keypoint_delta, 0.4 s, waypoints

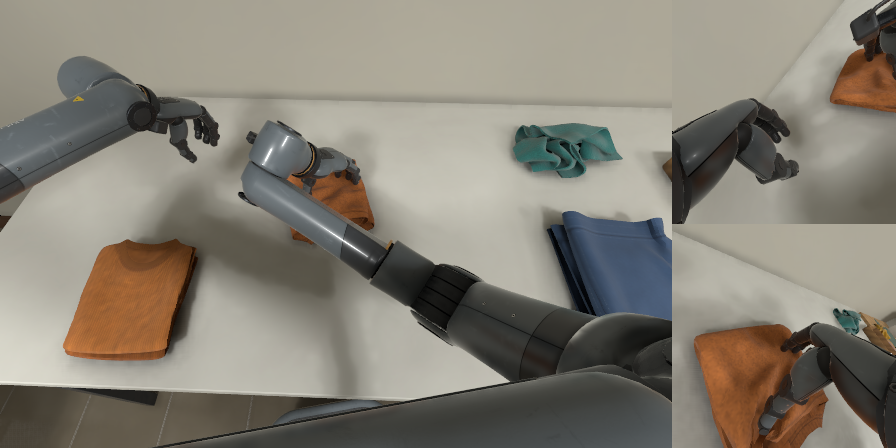R -23 555 474, 1 100 1, 73 -1 68, 96, tips 17 -18 119, 28 95 126, 6 108 125, -18 107 121. L -281 478 513, 2 100 -1, -44 0 -90, 39, tips 16 -19 123, 26 -75 125, 6 -75 125, -15 -75 121. Base. Head -9 56. Camera 1401, 0 83 56, 100 0 0

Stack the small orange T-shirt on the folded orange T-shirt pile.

R501471501508499492493500506t500507504i501508498m500497500r500497500 L512500503495500496498501504t500502500i500500500m500499500r500500500 B500500500 E500499
